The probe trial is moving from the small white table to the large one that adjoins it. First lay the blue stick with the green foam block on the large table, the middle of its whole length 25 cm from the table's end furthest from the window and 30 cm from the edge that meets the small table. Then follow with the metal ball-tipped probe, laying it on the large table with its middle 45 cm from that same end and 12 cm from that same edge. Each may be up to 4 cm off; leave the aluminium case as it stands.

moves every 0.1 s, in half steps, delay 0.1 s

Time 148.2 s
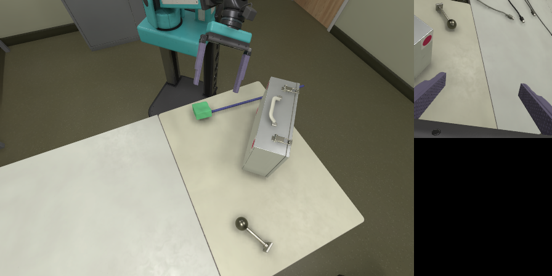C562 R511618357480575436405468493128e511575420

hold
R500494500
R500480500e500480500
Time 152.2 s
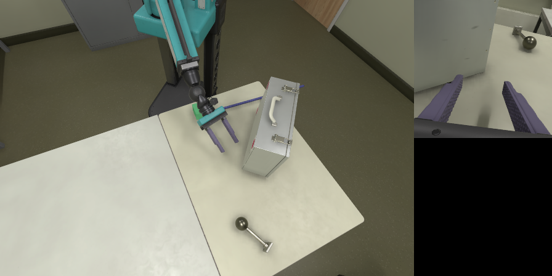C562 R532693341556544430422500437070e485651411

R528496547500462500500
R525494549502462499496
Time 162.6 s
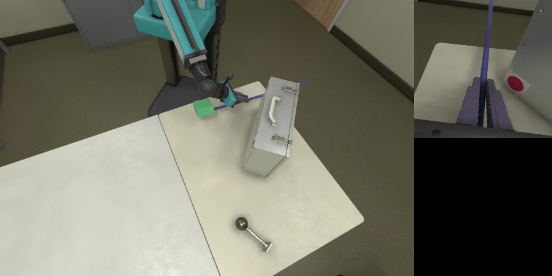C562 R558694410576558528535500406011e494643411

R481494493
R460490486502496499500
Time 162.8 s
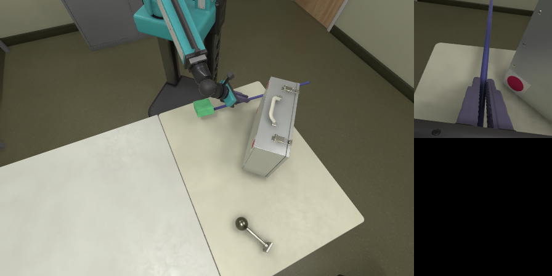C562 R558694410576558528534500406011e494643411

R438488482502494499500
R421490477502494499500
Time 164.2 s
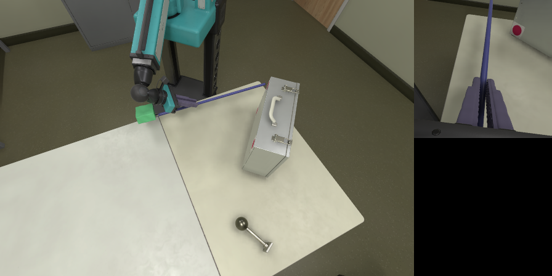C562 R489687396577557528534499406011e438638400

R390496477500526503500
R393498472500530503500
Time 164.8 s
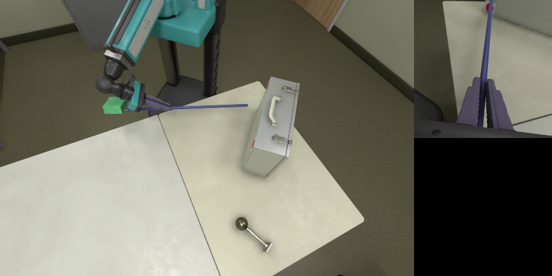C562 R457686387581558502503500400011e410637407

R452502439497538500500
R457500437497538500500
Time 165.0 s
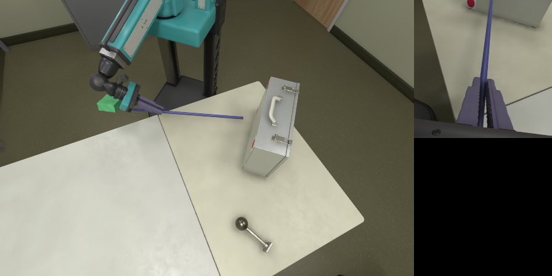C562 R450686382581558490489499401011e405637409

R462500433497540497500
R466500432497540497500
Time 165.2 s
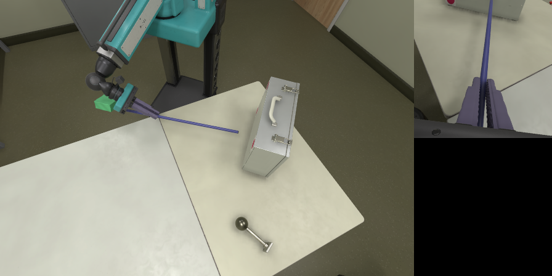C562 R446686375579558479475498403011e402637410

R469500429497538497500
R470498426495538497500
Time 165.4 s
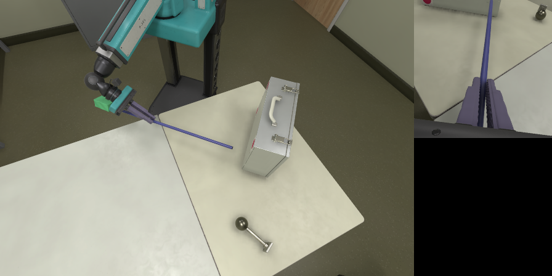C562 R442686368576556467461498408011e401638411

R471498425495540497500
R472496427496540495500
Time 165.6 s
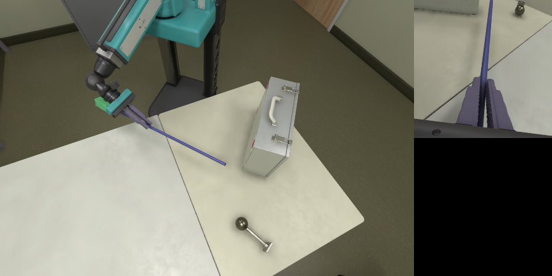C562 R439686360571555456449497414011e401639411

R475496427496538495500
R475494427496538495500
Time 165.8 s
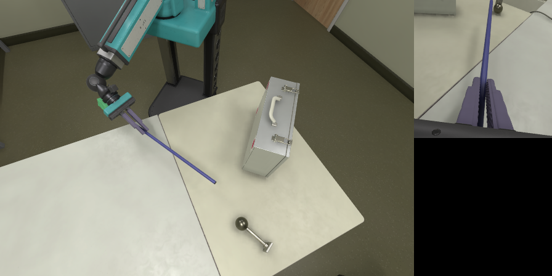C562 R436686352565553445437497422011e402640411

R474492428496540495500
R476492431495540497500
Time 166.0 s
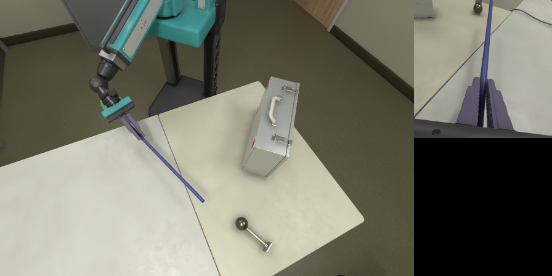C562 R433685345558551436427497432011e404640410

R476492434495538497500
R476490437495538497500
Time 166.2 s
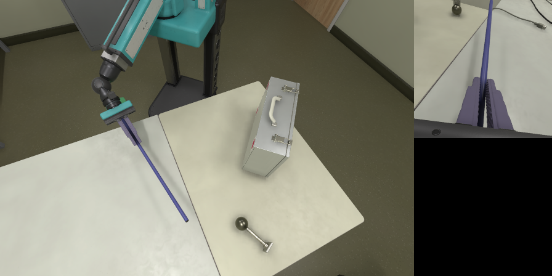C562 R430685337548550428418498443011e407641408

R474488441493538498500
R476486447492538496500
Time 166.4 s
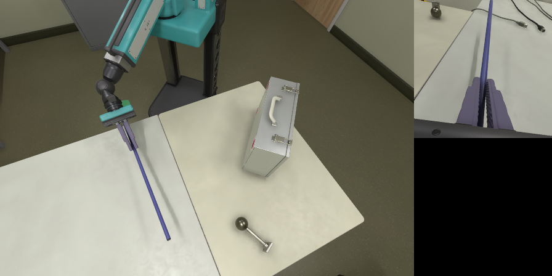C562 R427684330539548421411498455011e410641407

R477486451492538496500
R477484454493538498500
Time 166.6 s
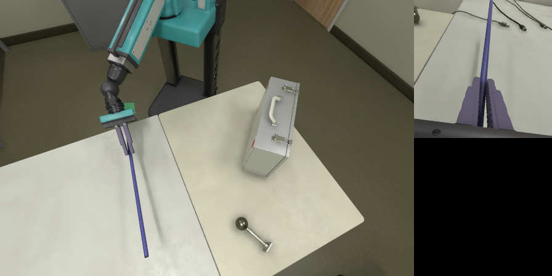C562 R425682325528545415405498468011e414642405

R478484461493538498500
R477482470492538499500
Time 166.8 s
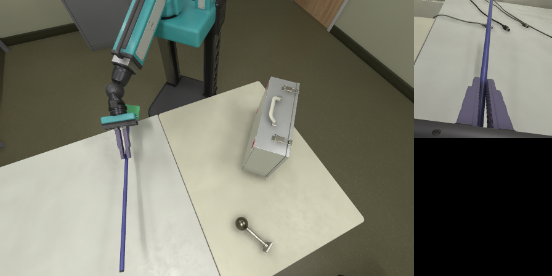C562 R422681320516543411402498482011e419642404

R478484480493538501500
R477486485496538501500
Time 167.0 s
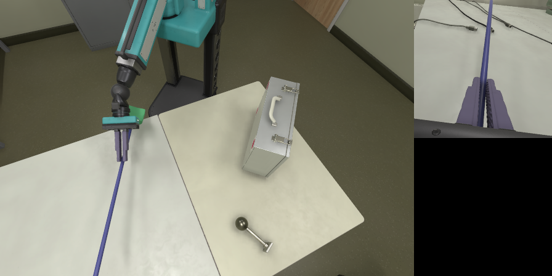C562 R420679316503540408400499496011e424642402

R480490491496534501500
R482492497497528503500
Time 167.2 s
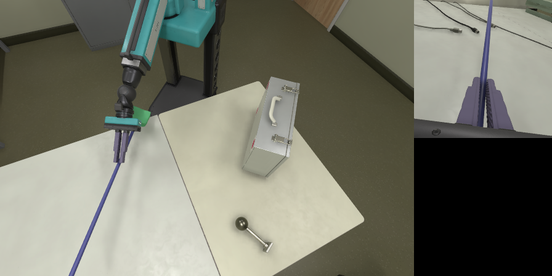C562 R417678315490539408400498510011e429641401

R483496501498524501500
R479506510504528499500
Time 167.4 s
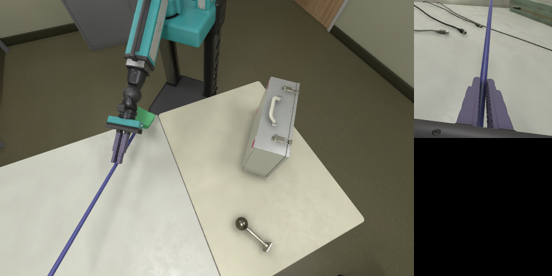C562 R415677314480537409402498520011e433642401

R473520517510532499500
R471544524517530499500
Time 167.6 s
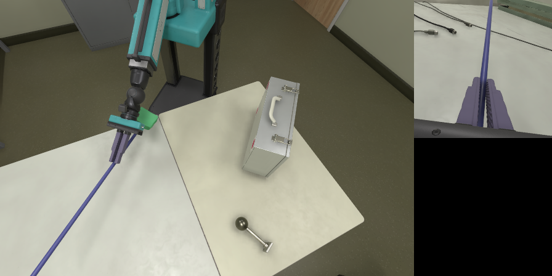C562 R413677315471538412405498530011e437642400

R469564528523526496500
R471578524524516491500
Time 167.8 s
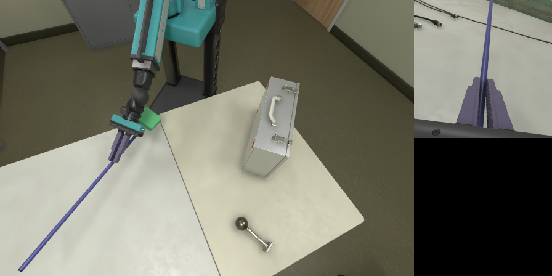C562 R410681318462543418409496541011e440642398

R473580515520504486500
R475566505514498486500
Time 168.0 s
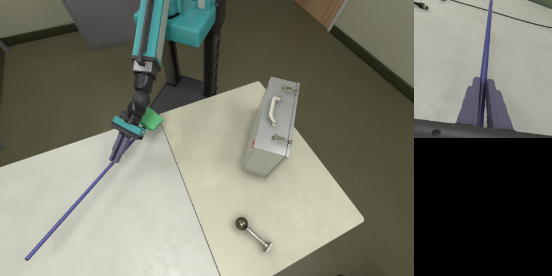C562 R407690320458551425412495546011e439644396

R479548500507496489500
R489534499
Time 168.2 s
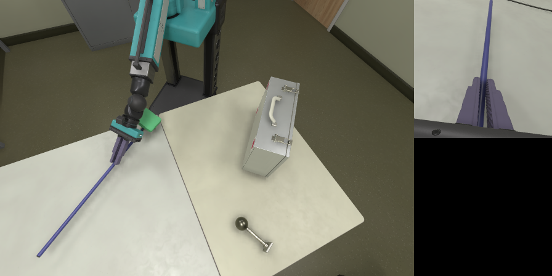C562 R404697321461557428411498546011e435647394

R496526501
R500518500
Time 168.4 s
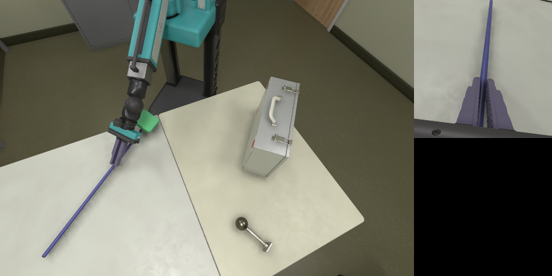C562 R403701321463558427410499544011e432650394

R500514500
R500510500
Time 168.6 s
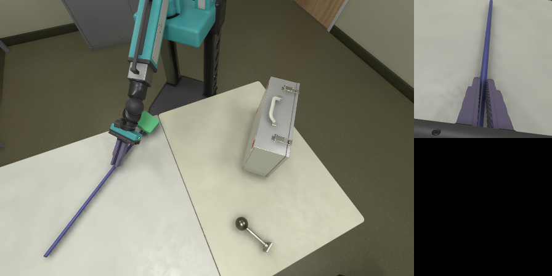C562 R403703321463558427410499545011e432652394

hold
hold
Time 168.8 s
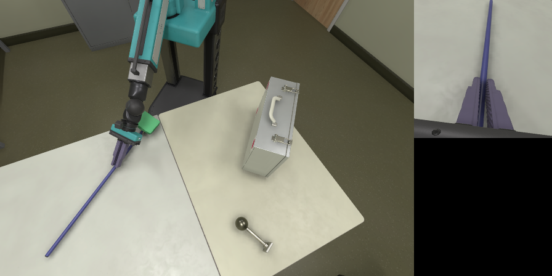C562 R403704321463558427410499545011e432653394

hold
R500498500500500500539
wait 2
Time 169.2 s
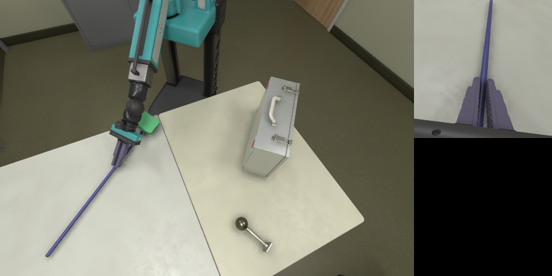C562 R403705321463558428410499544011e432653394

hold
hold
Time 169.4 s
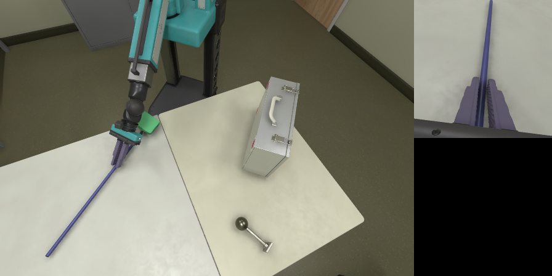C562 R403704321463558428410499544026e432653394

hold
hold
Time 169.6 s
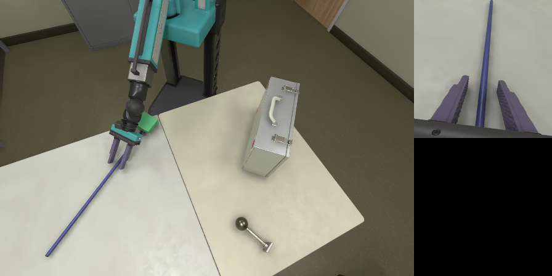C562 R403704321463558427410499544050e432653394

hold
hold
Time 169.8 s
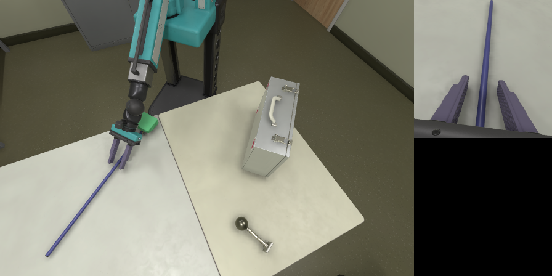C562 R403704321463558427410499544050e432653394

hold
hold
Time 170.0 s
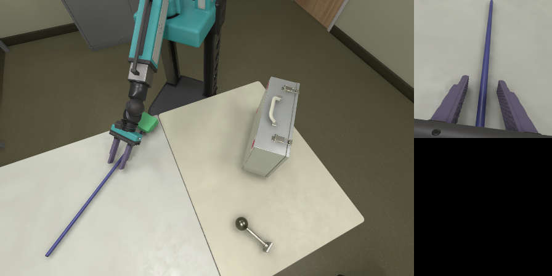C562 R403704321463558427410499544050e432653394

R502480499
R510460499
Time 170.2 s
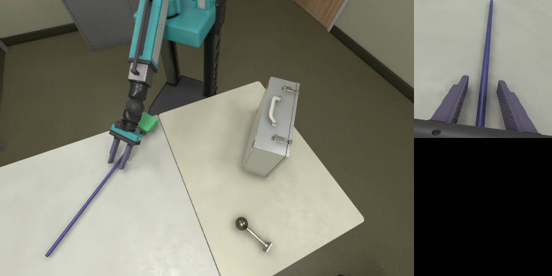C562 R403704321463558427410499544050e432653394

R533450501498502504500
R558452504494502508497
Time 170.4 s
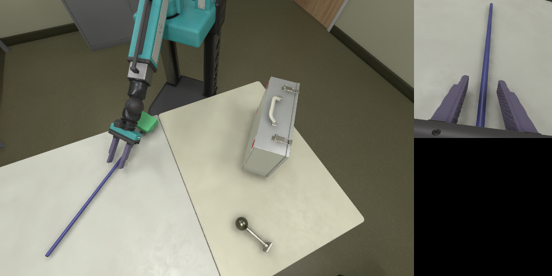C562 R404700321463558428410499545050e433649394

R583458503488496510500
R599464500485486510500
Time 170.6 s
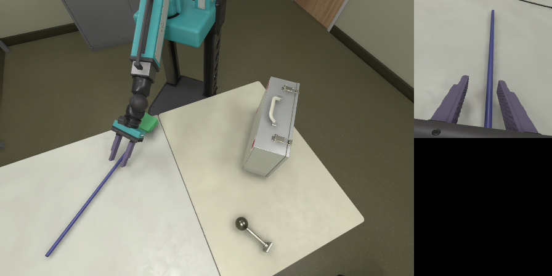C562 R409695321461556427411498545050e439646395

R605478498487474506500
R603494495490466501500
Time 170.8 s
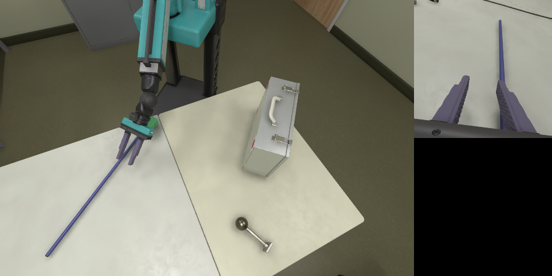C562 R420691321462551423409496542047e447646398

R594504491493462498500
R586510491496460498500
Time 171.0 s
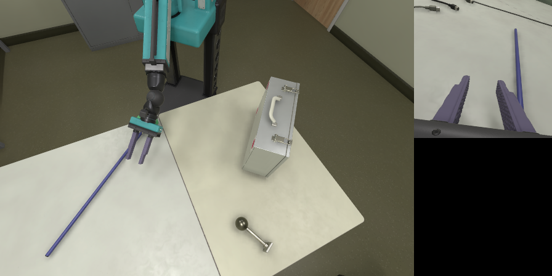C562 R431690321471547417405497531047e451647402

R579510486497460497500
R576506481496460495500
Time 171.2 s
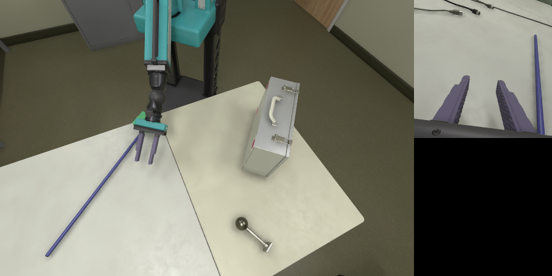C562 R440691320483546413402498518047e452648403

R576504476496460495500
R578502471495462497500
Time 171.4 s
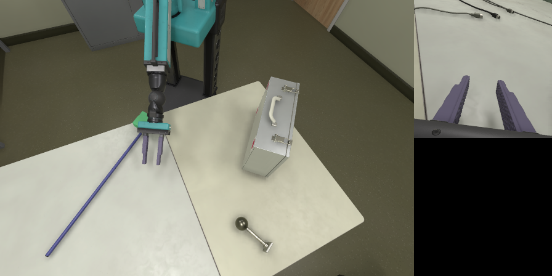C562 R448692318496545411400499504047e451649403

R581500466495462497500
R587498461496460498497
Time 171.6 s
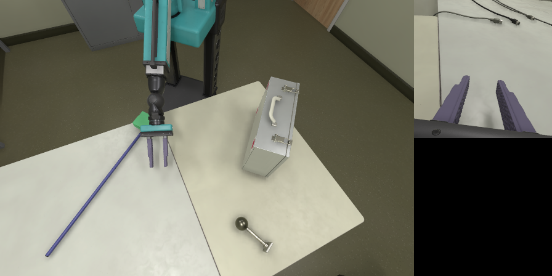C562 R456692315509543410401500490047e450651400

R592498454499462498500
R597500448502464499500
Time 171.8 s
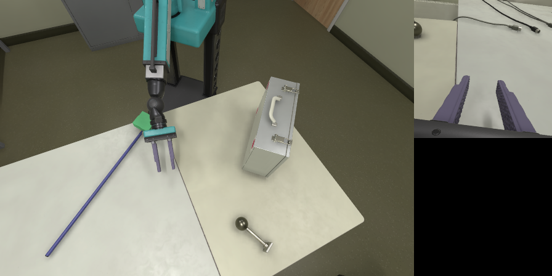C562 R465692311522542412403500476047e450652395

R599502446504466499500
R597502445507470502500
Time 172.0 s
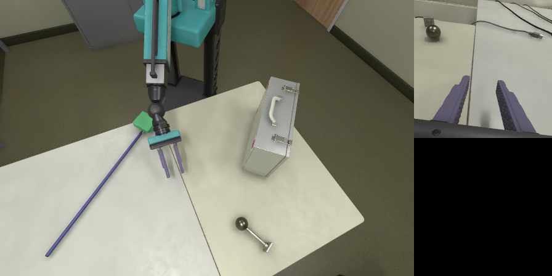C562 R475692305533542416407501464047e452652387

R596500443508474504500
R593498440508478506500
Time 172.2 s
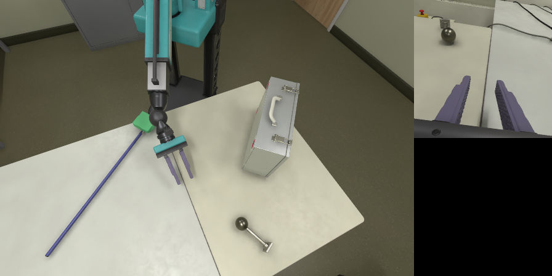C562 R486692300542544421412501453044e455652378

R591494440508482506500
R589488438506484508500
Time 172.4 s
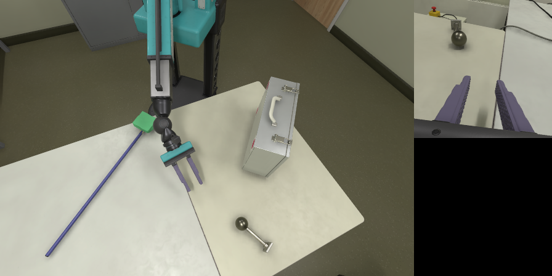C562 R496692293547548426416501446044e461650368

R586486438506486508500
R586482438505488509500
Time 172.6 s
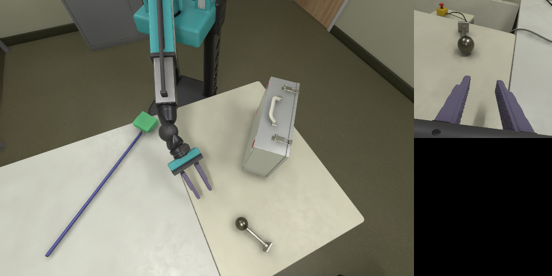C562 R505691287550551430419500442044e467648359

R586480438503490510500
R586480438502490509500
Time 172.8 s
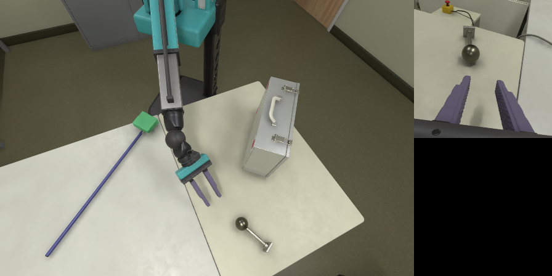C562 R514690280552554434422499438044e474645350

R586478438502488509500
R584480438501488510500
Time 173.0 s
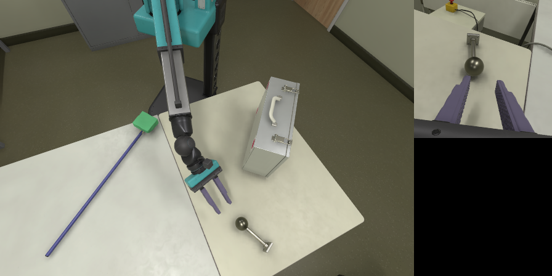C562 R523688273552557436424497435044e482642342

R585480437499490511500
R585484439497490513500
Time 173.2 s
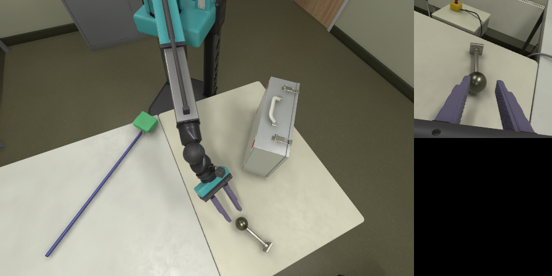C562 R532685267553559439427494432044e490639333

R576484444496490511500
R564488455498492510500
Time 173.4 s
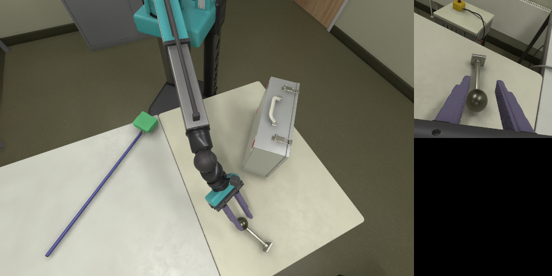C562 R541684260552561440430490429044e498636325

R546490464498494510500
R534492475498496507500
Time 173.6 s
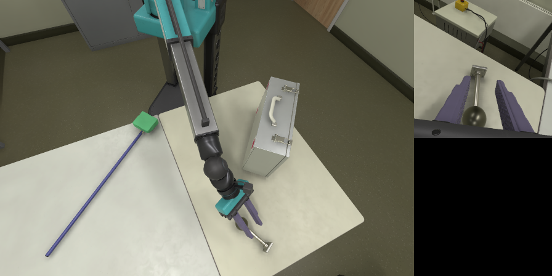C562 R548683255551563442433487427044e505634319

R518496487
hold
